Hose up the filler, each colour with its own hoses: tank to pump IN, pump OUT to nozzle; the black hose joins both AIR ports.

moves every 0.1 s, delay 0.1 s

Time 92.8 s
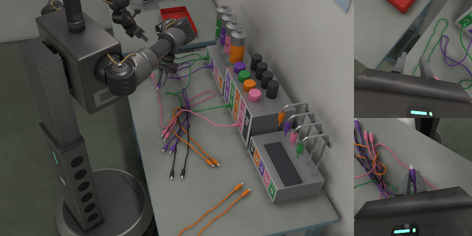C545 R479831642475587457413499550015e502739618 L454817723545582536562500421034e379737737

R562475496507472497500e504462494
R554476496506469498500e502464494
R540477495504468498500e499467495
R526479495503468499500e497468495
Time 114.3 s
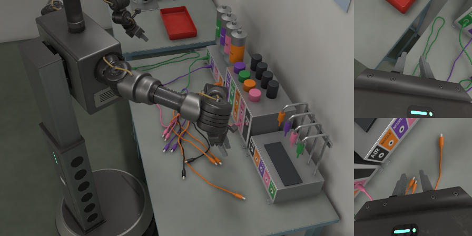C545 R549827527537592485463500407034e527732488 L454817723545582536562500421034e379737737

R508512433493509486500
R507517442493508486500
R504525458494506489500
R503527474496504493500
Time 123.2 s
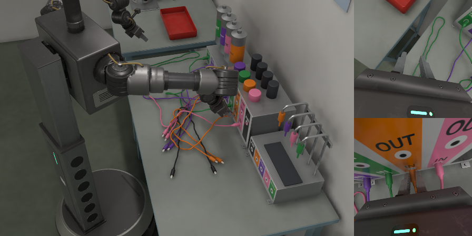C545 R562842601559579514524500403015e542746546 L453817723546582536562500421034e379737737

R518500502501502495500
R515500501
R511500501501501497500
R507500500501501498500
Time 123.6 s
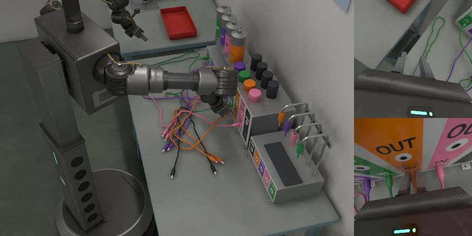C545 R563842601560579514523500403015e542747546 L453817723546581536562500421034e379737737

R502500500500501499500
R499500500500501500500
R498500500
hold
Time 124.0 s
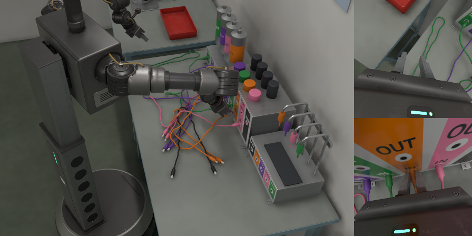C545 R563842601560579514523500403015e542747546 L454817723545582536562500421034e379737737

hold
R498500500500500500515
hold
hold
hold
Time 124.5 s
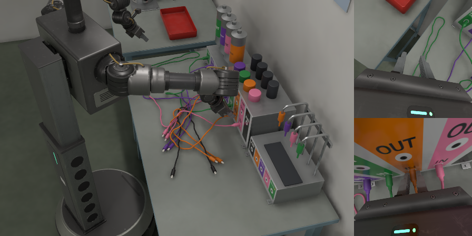C545 R562842601560579514523500403025e542747546 L454817723545582536562500421034e379737737

R499499500
R497495499
R494488498
R486476499500495500500e501482497
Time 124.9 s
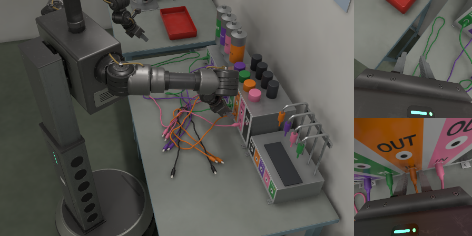C545 R562842601560579514523500403030e542747546 L454817723545582536562500421034e379737737

R478466502500490501504
R475461505499483502500
R477463508498478503500
R481468509498478503500
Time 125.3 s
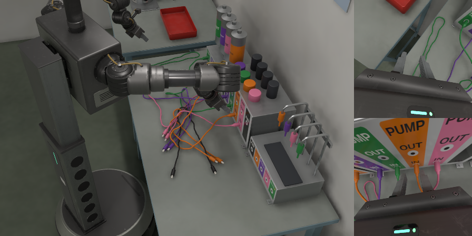C545 R553828602556580523539500408034e543736540 L454817723545582536562500421034e379737737

R484473509499480502500
R489481507500486501500
R493487505500491501500
R496494502
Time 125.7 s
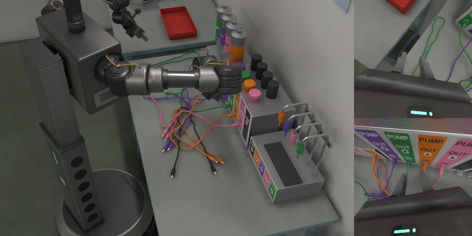C545 R548819605547581534559500419034e542731533 L454817723545582536562500421034e379737737

hold
hold
hold
B500500496
B500500485
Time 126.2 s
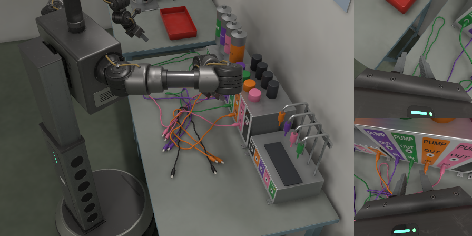C545 R547817605545582535561500421034e542731532 L454817723545582536562500421034e379737737

B500500469
R501500498 B500500454
L502499498 B500500442
R501500497 L502499498 B500500435
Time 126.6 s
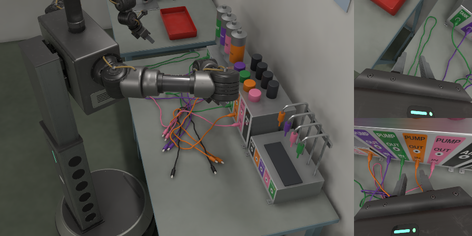C545 R548817593548582531554500416034e537731520 L466817718548582532555500416034e392737737

R500500498 B500500430
L500500499 B500500431
B500500436
B500500443
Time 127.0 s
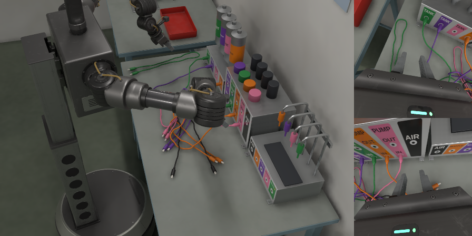C545 R547817556554582519534500406034e517731484 L496817697554582520534500406034e433737732

L499500501 B500500455
B500500470
R500499502 B500500486
R500499504 L498500503
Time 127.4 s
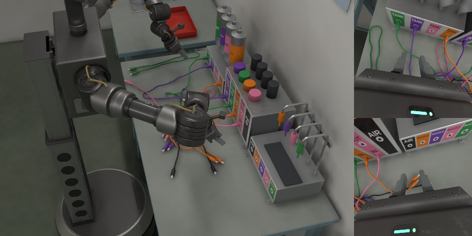C545 R543817538556582513523500403034e507731473 L509817684556582514523500403034e446737728

hold
R500500501
L500500499
hold
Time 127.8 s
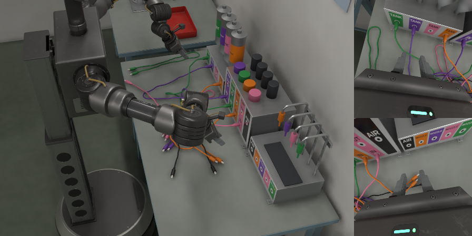C545 R543817538556582513522500402034e507731473 L509817684556582513523500403034e447737728

hold
hold
L496501500500496500500
L491501498500492500500
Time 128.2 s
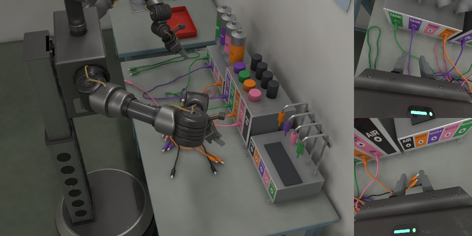C545 R543817538556582513522500402034e507731473 L509817684556582513523500403034e447737728

L483501495500485500500e532488478
L477501493500478501500e549474459
L473501493500474500500e561464441
L472501494501472500500e563461426
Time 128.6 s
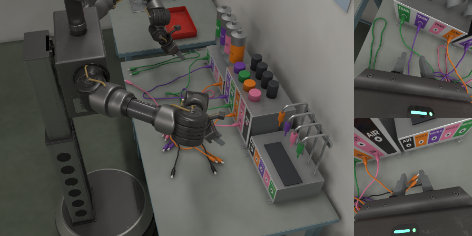C545 R543817538556582513522500402034e507731473 L501818682551582525544499410034e464729714

L470500495501470500500e557463415
L468500496501469501500e546467411
L467499496501468501500e533471416
L466499495501468501500e522481432
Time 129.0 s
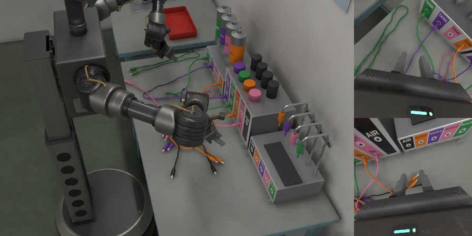C545 R543817538556582513522500402034e507731473 L491819680540582541572499431034e480718689

L466500494501468501500e513492453
L466501494500468501500e507498471
L466501494500468501500
L466501493500468500500
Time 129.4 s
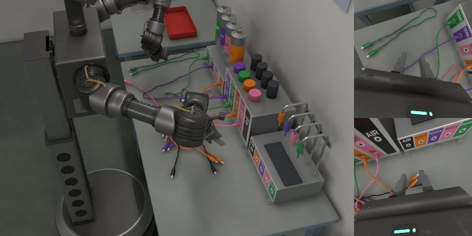C545 R543817538556582513522500402034e507731473 L478818678519582555595500468034e486714669

L466503493500469501500
L467505493500469501500
L467507493499469501500
L467510493499469500500e498515518
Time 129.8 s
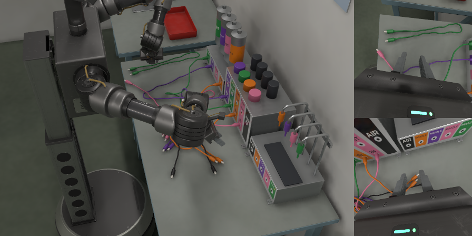C545 R543817538556582513522500402034e507731473 L464819675494582558599500510034e487715667

L467513494500469500500
L467517494500469500500
L467520493500470501500
L468524493500470501500e492534535
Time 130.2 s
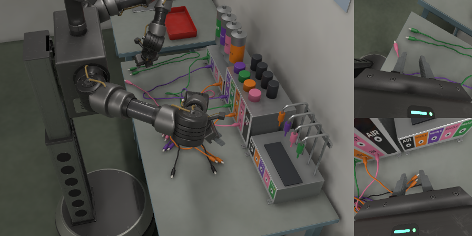C545 R543817538556582513522500402034e507731473 L451825673471582549586500551034e486722675

L473529495500475500500e490542535
L480533497500481500500e492540525
L488530498499490500500
L495521499
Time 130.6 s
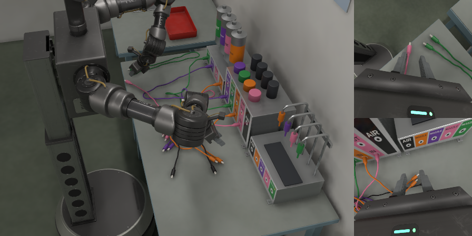C545 R543817538556582513522500402034e507731473 L440836670455581537563500578034e483736687

L499511499
L500504499500500499500
hold
L500500500500500500500
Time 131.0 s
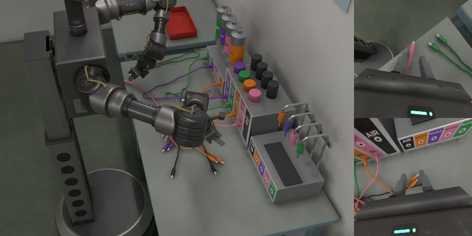C545 R543817538556582513522500402034e507731473 L439842670454582535560500580034e482742687

hold
hold
L498502501500500500491
L496506503
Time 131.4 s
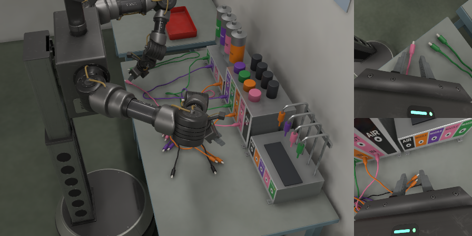C545 R543817538556582513522500402034e507731473 L439842670454582535560500580034e482742687

L493510506e495515507
L491514507e491522513
L490516508e491522512
L490516507500501500500e493519509
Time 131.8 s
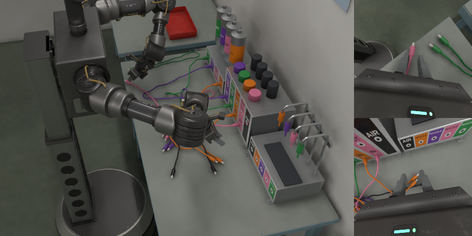C545 R543817538556582513522500402034e507731473 L437845672454582535560500580025e481747690

L492513506e495515505
L493511505e496511504
L495508503
L497505502
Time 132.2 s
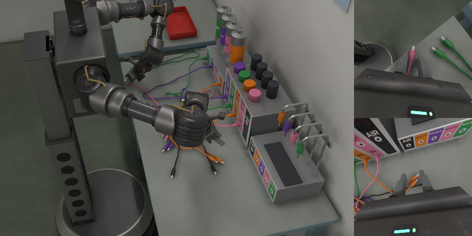C545 R543817538556582513522500402034e507731473 L433851675454582535561500579025e478754693

L499502501
hold
hold
L500500500500500500475
hold
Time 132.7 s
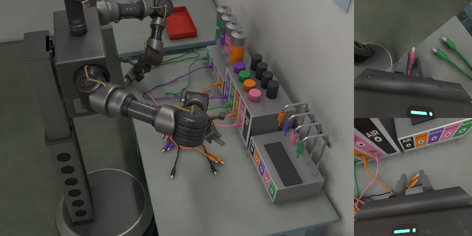C545 R543817538556582513522500402034e507731473 L433852675454582535561500579025e478755693

hold
hold
hold
hold
L500492500
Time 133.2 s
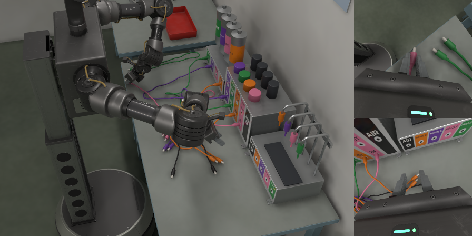C545 R543817538556582513522500402034e507731473 L433852675454582535561500579015e478755693

L501482500
L506467502500501500500
L513456505500503500500
L527450510500507500500
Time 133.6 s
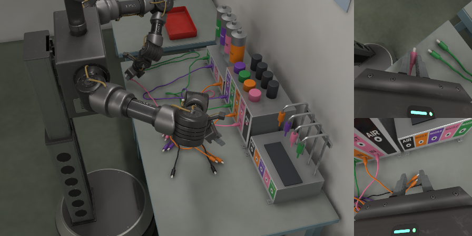C545 R543817538556582513522500402034e507731473 L434843676455582535562500579015e478749694

L538451514501511500500e502442498
L546454513501515500500e502444492
L549457510501519500500e504441479
L551460506500524500500e504444471
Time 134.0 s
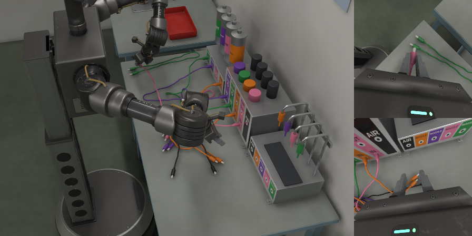C545 R543817538556582513522500402034e507731473 L452822681463582544576500564015e479722692

L551463502500527500500e503453468
L549469497501529500500e503459466
L547474494501530500500e502463463
L544479493500531500500e500472468
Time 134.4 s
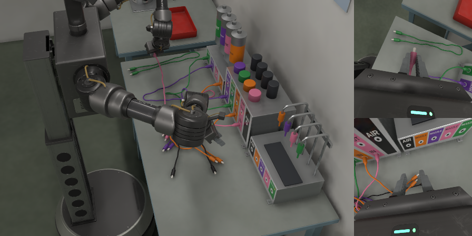C545 R543817538556582513522500402034e507731473 L472809680483582555595500530015e480704678

L543482492500531500500
L541486494500531500500
L541490495500531499500
L540495497500531499500
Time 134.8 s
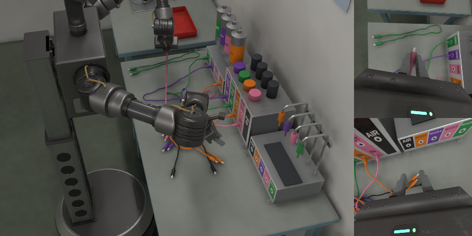C545 R543817538556582513522500402034e507731473 L487803678504582558600500493015e479698672

L539500499500531499500
L538507501500531500500
L537514502500530500500
L536520502500531500500e498524531
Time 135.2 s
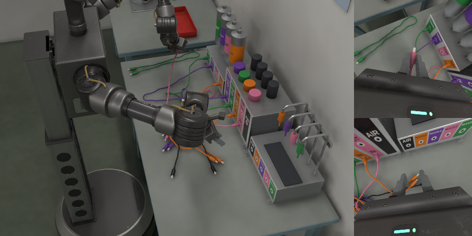C545 R543817538556582513522500402034e507731473 L503804677527582551588501452015e478698675

L535524500499531499500e494535545
L533529496499531499500e490549555
L532532493499531499500e484559559
L532536492499531500500e481559552
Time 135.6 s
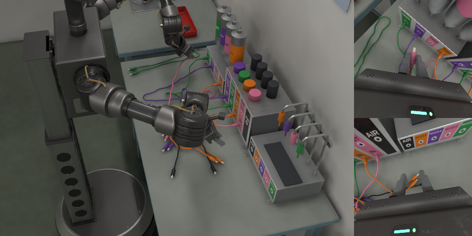C545 R543817538556582513522500402034e507731473 L517814676546582535560500420015e477711691

L533539492500529499500e480556542
L535541494500524499500e483551528
L534540498500517499500e491544516
L528536502499509499500e496534504
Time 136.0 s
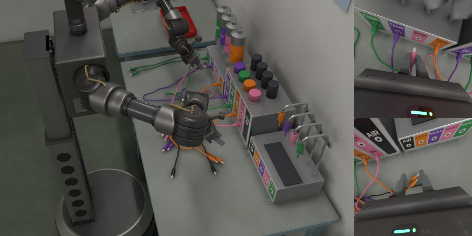C545 R543817538556582513522500402034e507731473 L531830673555582517528501404015e471733707

L521531503e502524496
L513522503e503515496
L506514502
L501507501
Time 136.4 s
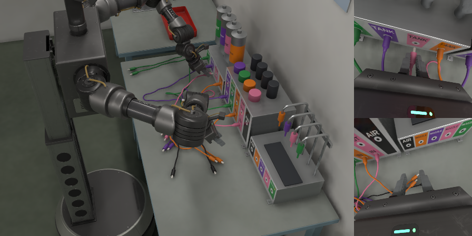C545 R543817538556582513522500402034e507731473 L539840674556581513523500403015e471743706

L500503500
hold
hold
L502501499
L504501499
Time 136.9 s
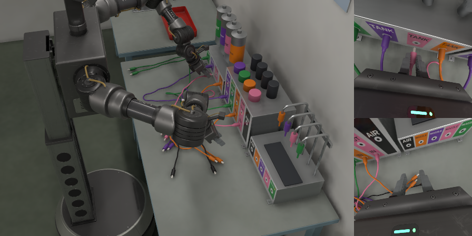C545 R543817538556582513522500402034e507731473 L539842674556581513523500403015e471745706

L507501500
L508500502
L508500502
L508500503
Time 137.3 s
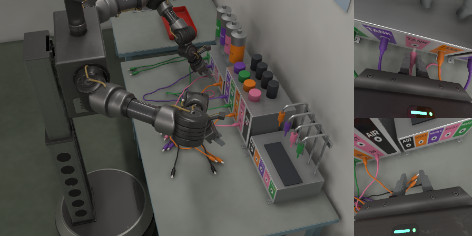C545 R543817538556582513522500402034e507731473 L541842674556582513523500403015e472745705

L509500502
L509499502
L508500502
hold
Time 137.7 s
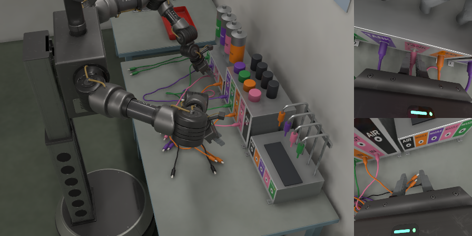C545 R543817538556582513522500402034e507731473 L544842675556582513523500403015e473746703

hold
L508500502501500498500
L512500503501500497500
L514500504
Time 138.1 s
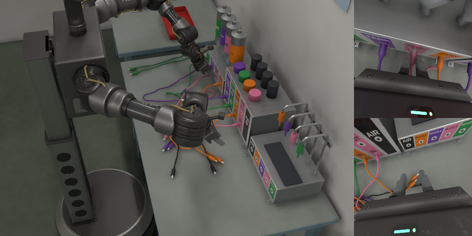C545 R542817538556582513522500402034e507731473 L544842675556582513523500403015e473746703

L515500504500500496500
L513500504
L512500504501500496500
L509500503501499497500
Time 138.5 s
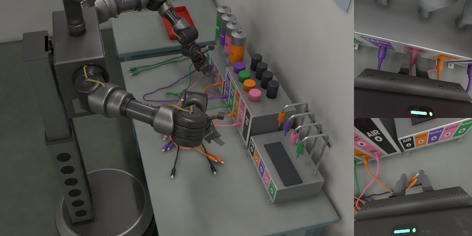C545 R542817538556582513522500402034e507731473 L545842675557581513522500402015e473746703

L505500502500499499500
L501500500
L498500499500500500500
L497500499
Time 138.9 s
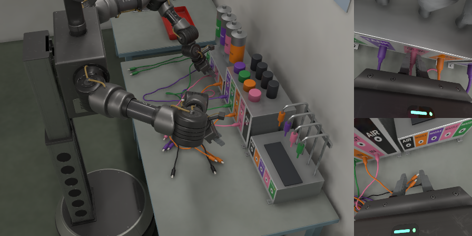C545 R543817538556582513522500402034e507731473 L545842675557581513523500403015e473746704

hold
hold
L499499500500500500500
hold
hold
